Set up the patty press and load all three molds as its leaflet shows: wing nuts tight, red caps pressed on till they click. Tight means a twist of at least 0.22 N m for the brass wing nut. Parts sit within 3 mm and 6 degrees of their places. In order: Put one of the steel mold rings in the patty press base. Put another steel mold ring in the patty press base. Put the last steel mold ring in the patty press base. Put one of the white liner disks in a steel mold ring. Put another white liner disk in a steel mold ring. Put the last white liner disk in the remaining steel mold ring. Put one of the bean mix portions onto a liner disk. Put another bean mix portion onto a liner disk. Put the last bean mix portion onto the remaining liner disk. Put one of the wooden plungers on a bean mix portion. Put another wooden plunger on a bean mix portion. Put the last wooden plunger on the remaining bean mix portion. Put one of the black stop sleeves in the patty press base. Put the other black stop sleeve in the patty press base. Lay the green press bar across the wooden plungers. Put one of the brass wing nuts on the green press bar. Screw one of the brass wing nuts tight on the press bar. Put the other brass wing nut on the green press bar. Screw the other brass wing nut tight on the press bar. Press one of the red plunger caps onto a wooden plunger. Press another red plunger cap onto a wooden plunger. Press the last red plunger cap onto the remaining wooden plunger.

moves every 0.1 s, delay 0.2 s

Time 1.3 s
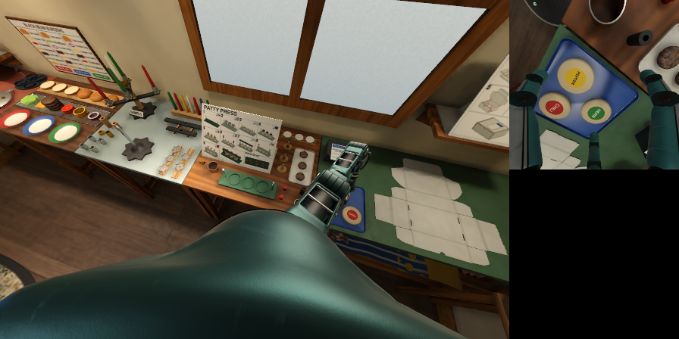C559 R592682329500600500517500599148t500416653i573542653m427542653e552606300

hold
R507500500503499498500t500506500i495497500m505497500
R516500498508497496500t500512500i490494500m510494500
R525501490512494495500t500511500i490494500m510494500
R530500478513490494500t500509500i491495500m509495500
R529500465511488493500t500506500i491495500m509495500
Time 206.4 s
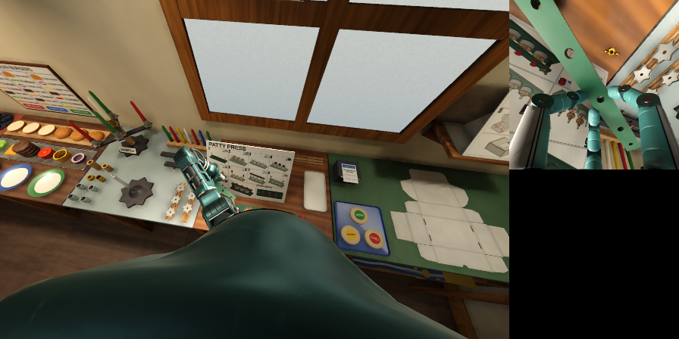C559 R451686349491598515401489509034t500478649i529516653m482510649e476630287

R547494476496489497500
R546494474496490496500
R545494472496491496500
R544495470496492497500
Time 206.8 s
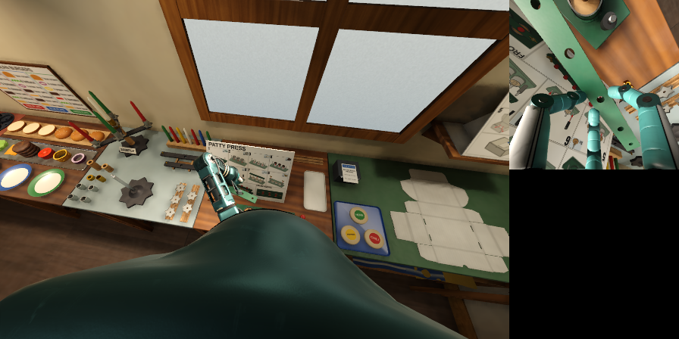C559 R473684340492599508401493489034t500478649i529516653m482510649e489639275

R544497470496493497500i484491494
R544499470496493497500
R543501470496492498500
R541504472496493498500
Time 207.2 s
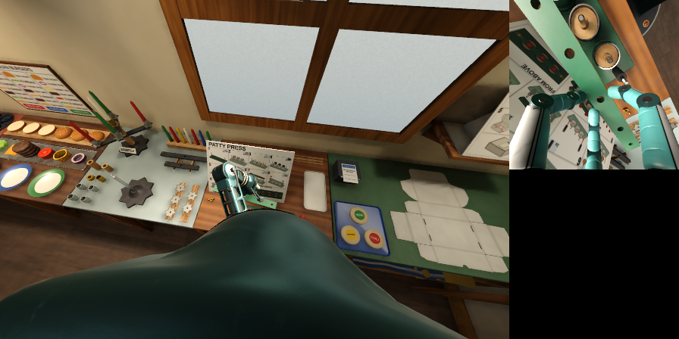C559 R495683325497600501403497475034t500478649i529516653m482510649e500644258

R534506477497495498500
R524506483498496499500
R512504491
hold
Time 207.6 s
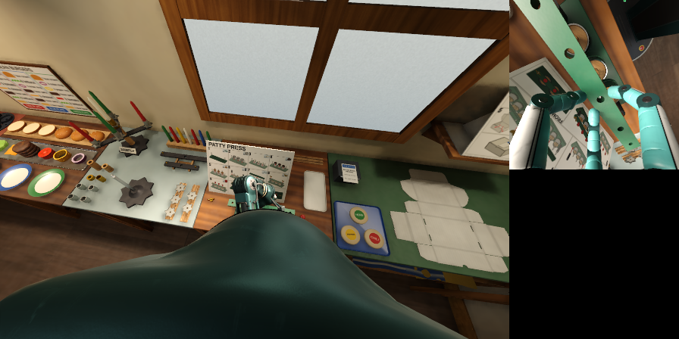C559 R512685314499600495406497466034t500478649i529516653m482510649e503645247

hold
hold
hold
hold
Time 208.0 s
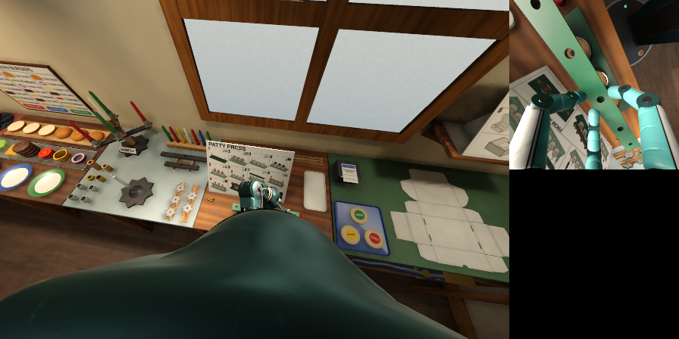C559 R514686312499600495406497465034t500478649i529516653m482510649e503645245

hold
R501505501499500501500
R502512502499501502500
R501512502
R500509501500500501500m505497498
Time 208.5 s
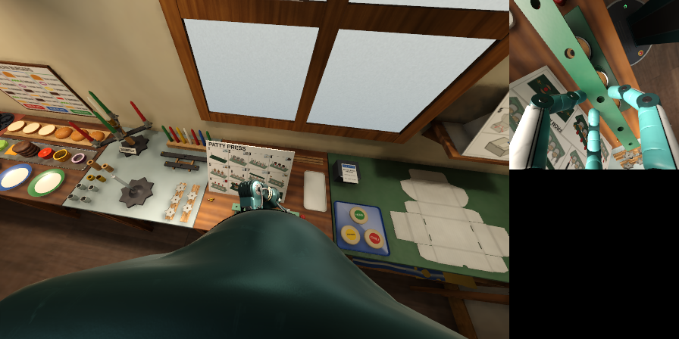C559 R514687312499600495406497465034t500478649i529516653m482510649e503645246

hold
hold
R500499499
hold
